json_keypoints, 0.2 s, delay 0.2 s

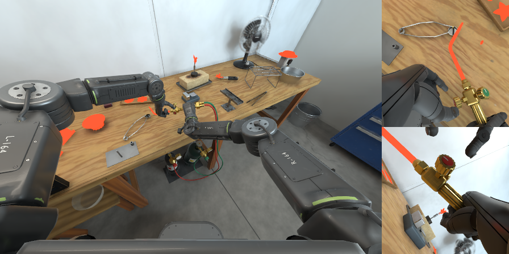R 713 15 870, 84 -12 -53, 53 34 77, 0, tips 17 53 93, 17 36 54, 3 33 53, -8 30 48, -18 29 47. L 630 107 915, 32 -64 -69, 10 -70 70, 21, tips 13 -16 105, 13 -63 105, 5 -37 62, -8 -34 55, -18 -33 50. Base. Head 0 49. Camera 134 1 1356, 66 0 -75, 0 -100 0
{"right": {"points": [612.1, 29.4, 933.7, 707.7, 11.4, 862.6, 718.4, 18.2, 878.1], "thumb": [17.4, 53.1, 92.6], "index": [17.1, 36.3, 54.0], "middle": [3.1, 33.1, 52.8], "ring": [-8.3, 30.3, 48.4], "little": [-17.7, 29.3, 46.6]}, "left": {"points": [591.4, 184.8, 998.1, 632.4, 93.0, 929.5, 628.3, 121.9, 900.7], "thumb": [12.9, -16.2, 104.8], "index": [13.2, -62.7, 105.4], "middle": [4.8, -36.9, 62.4], "ring": [-8.2, -34.1, 55.3], "little": [-17.9, -33.1, 50.1]}, "base": [0.0, 0.0, 0.000], "head": [0.001, 0.849]}

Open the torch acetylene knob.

{"right": {"points": [620.4, 42.1, 937.3, 710.2, 10.9, 863.4, 722.2, 18.5, 877.5], "thumb": [19.1, 63.3, 85.0], "index": [17.2, 37.8, 51.6], "middle": [2.8, 33.9, 50.0], "ring": [-8.9, 34.2, 46.9], "little": [-17.2, 31.5, 43.6]}, "left": {"points": [597.3, 168.1, 1006.4, 638.8, 90.0, 922.9, 639.7, 124.5, 901.0], "thumb": [12.7, -16.3, 104.8], "index": [13.0, -62.7, 105.3], "middle": [4.8, -36.9, 61.8], "little": [-17.7, -33.1, 50.2]}, "base": [-0.1, 0.1, 0.000]}
